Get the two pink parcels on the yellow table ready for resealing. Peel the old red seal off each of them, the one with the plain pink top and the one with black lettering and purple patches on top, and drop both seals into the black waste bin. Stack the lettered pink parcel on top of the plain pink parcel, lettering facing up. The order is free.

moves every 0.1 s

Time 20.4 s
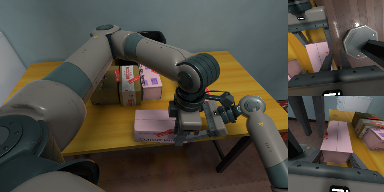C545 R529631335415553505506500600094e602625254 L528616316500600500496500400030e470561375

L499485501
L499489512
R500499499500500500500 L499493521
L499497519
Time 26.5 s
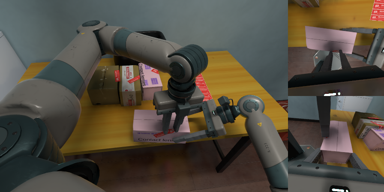C545 R528631335415553505506500600094e601625254 L523616323498600500597502523028e459558376

L507487498501504498500
L505490499500521499500
L503494499500540500500
L501498499500555500500
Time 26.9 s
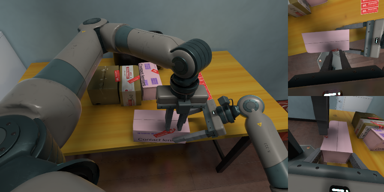C545 R528631335415553505506500600094e601625254 L525613323500600500600500494028e461557377

L500499499500560500500
L500499499500561500500
L500499499500561500500
L500499498500561500500
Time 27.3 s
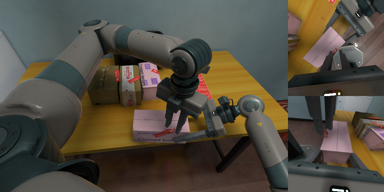C545 R528631335415553505506500600094e601625254 L525613323500600500571500429028e461558376

L500500498500561500500
L500500498500561500500
L500499499500558500500
L500499499500541500500e499501500
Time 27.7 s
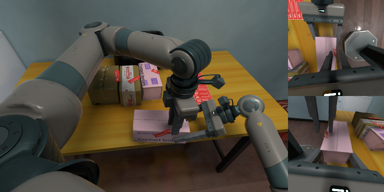C545 R528631335415553505506500600094e601625254 L525613323500600500507500400028e461560376

L500499499500521500500
hold
L500499499500501500500
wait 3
R500500499
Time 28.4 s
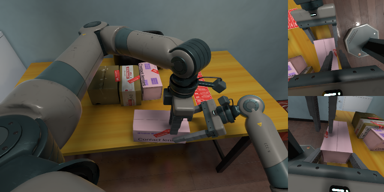C545 R528631335415553505506500600094e601625254 L525613323500600500496500400028e461559376

Re499497499 Le499499500
Re498495498 L500500498e499498500
Re498493496 Le498497499
Re497491496 Le498497499
